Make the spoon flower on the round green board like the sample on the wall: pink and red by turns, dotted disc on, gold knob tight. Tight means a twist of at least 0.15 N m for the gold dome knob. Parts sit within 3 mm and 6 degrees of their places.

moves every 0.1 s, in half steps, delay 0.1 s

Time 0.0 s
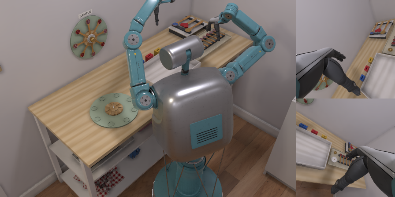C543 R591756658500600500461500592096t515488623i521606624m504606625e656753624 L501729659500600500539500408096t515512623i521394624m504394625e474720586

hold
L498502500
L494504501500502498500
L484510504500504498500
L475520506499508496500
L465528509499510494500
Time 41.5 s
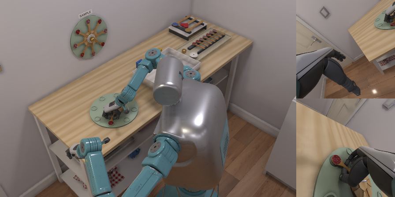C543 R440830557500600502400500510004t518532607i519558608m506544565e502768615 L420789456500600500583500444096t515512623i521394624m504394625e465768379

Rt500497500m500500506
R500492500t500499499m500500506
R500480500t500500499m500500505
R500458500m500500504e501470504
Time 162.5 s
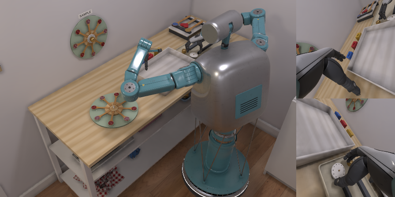C543 R572817703500600500404500528069t515505624i524589625m507589625e666752697 L487789634500600500525500403096t515512623i521394624m504394625e470767546

hold
R500504500t500504500i500497500m499497500
R502518500t500506500i500494500m499495500
R502532500t500506500m500495500
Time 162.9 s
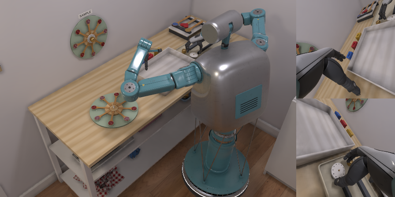C543 R572818703500600500404500527066t515506624i524588625m506588625e666752697 L487789634500600500525500403096t515512623i521394624m504394625e470767546

R502534501t500505500i500494500m500495500
R500526500t500505500i500495500m500495500
R500514500i500495500m500495500e498500500
Rt499499500i500499500m500495500
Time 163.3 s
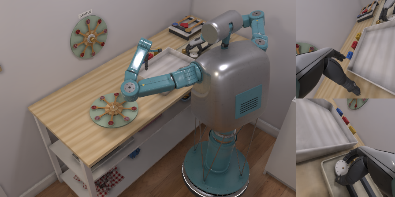C543 R572824703500600500404500527053t516512624i524580625m506581625e665755698 L487789634500600500525500403096t515512623i521394624m504394625e470767546

Rt500501500i499499500m500499500
Rt500506500i499498500m500498500
Rt500511499i499495500m500497499
Rt500511499
Rt500511499i500494500m500495499
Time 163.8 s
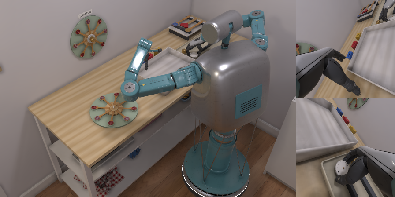C543 R572824703500600500404500527051t515513624i524580625m506580625e665755698 L487789634500600500525500403096t515512623i521394624m504394625e471767546

Ri500493499m500494499
hold
R498500499t501511499i499494499
hold
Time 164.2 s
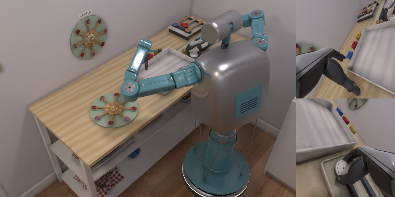C543 R572824703500600500404500527051t515513624i524579625m506580625e665755698 L487789634500600500525500403096t515512623i521394624m504394625e471767546

hold
hold
R500492500
R502478501500496500500
